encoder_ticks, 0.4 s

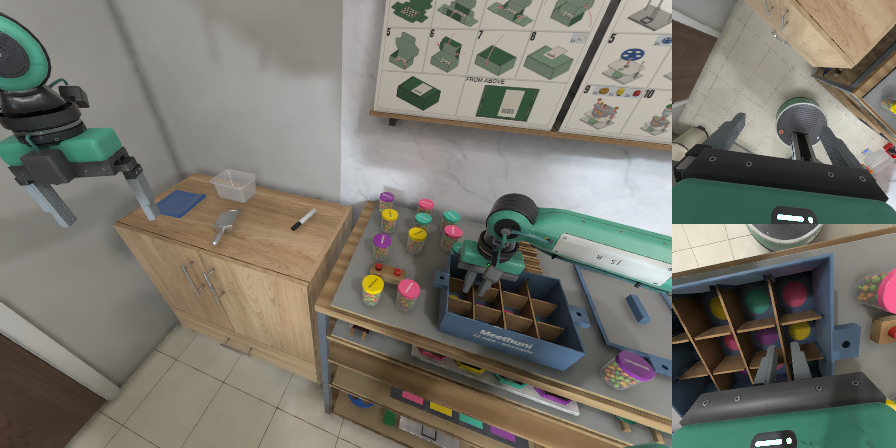R joints 73 74 -79 119 -97 87 73, 472 -381 69, 0 0 -100, 47 88 0, 21. L joints 129 55 -106 110 116 -98 53, 501 284 333, 0 0 -100, 0 -100 0, 110. Torso joints 625. Base. Camera 139 -12 576, 76 -10 -64, -14 -99 0
2873,2889,1147,3407,941,3040,2884,21,3512,2674,840,3297,3365,935,2655,110,625,0,0,2048

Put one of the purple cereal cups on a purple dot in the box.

2930,2845,1196,3389,997,3128,2902,61,3512,2674,839,3296,3364,935,2654,110,625,0,0,2048
